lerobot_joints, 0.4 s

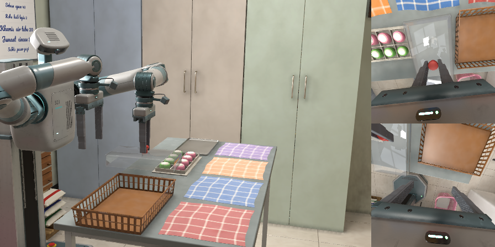R joints 131 66 -103 130 -62 98 -116, 403 -333 201, 0 0 -100, 0 -100 0, 128. L joints 105 -2 -91 85 -75 90 -94, 538 -145 131, 0 0 -100, -2 -100 0, 31. Torso joints 558. Base. Camera 1005 -1646 569, -20 96 -21, 98 20 2
{"right_j1.pos": 130.9, "right_j2.pos": 65.8, "right_j3.pos": -103.4, "right_j4.pos": 130.2, "right_j5.pos": -62.0, "right_j6.pos": 97.8, "right_j7.pos": -115.6, "right_grip.pos": 100, "left_j1.pos": 105.2, "left_j2.pos": -1.9, "left_j3.pos": -91.1, "left_j4.pos": 84.6, "left_j5.pos": -74.7, "left_j6.pos": 89.6, "left_j7.pos": -94.5, "left_grip.pos": 25, "t1.pos": 558.0, "forward.pos": 0.0, "left.pos": 0.0, "turn_left.pos": 0.0}

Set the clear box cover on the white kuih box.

{"right_j1.pos": 130.9, "right_j2.pos": 65.8, "right_j3.pos": -103.4, "right_j4.pos": 130.3, "right_j5.pos": -62.0, "right_j6.pos": 97.8, "right_j7.pos": -115.6, "right_grip.pos": 100, "left_j1.pos": 105.7, "left_j2.pos": 1.6, "left_j3.pos": -92.0, "left_j4.pos": 86.9, "left_j5.pos": -74.2, "left_j6.pos": 89.2, "left_j7.pos": -85.5, "left_grip.pos": 23, "t1.pos": 558.0, "forward.pos": 0.0, "left.pos": 0.0, "turn_left.pos": 0.0}
